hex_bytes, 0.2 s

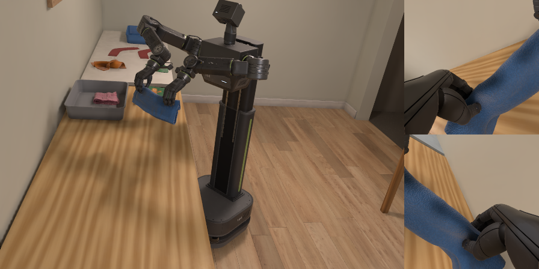R -216 669 1711, -9 99 -10, -66 -14 -74, 8, tips 14 33 103, 18 54 106, 3 53 105, -11 48 103, -24 48 92. L -84 670 1592, -9 99 -10, 66 14 73, 7, tips 16 -36 102, 18 -56 106, 4 -54 105, -11 -49 102, -24 -49 92. Base. Camera 964, 4 46 89, 100 -10 0

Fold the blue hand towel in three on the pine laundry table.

7FE8007F5800800800FFF8008008008008008008008008008008008008008008007FE8027F6800800800FF8800800800800800800800800800800800800800800800800800800
